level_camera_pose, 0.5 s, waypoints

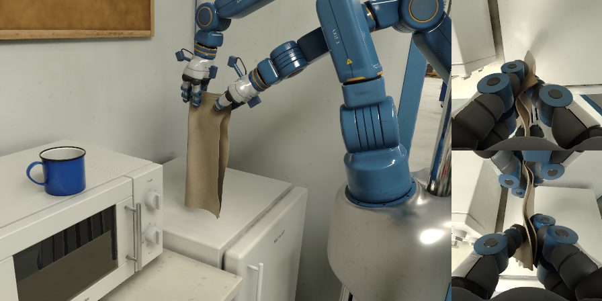R 2 219 1075, -70 60 39, 49 0 87, 0, tips 0 -11 118, 15 12 121, -15 10 120. L -76 211 1120, -21 97 12, 49 0 87, 0, tips 0 5 116, 19 -7 119, -18 -9 120. Camera 1426, 1 31 95, 100 -5 0
R501555519430560539549500587000t500500500i500500500m500500500 L481553530479597512549500587000t500500500i500500500m500500500

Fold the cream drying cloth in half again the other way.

R502556520430560538549501587000t500519486i500483490m500484491 L482554532478597511549501587000t500484487i496513492m502517490
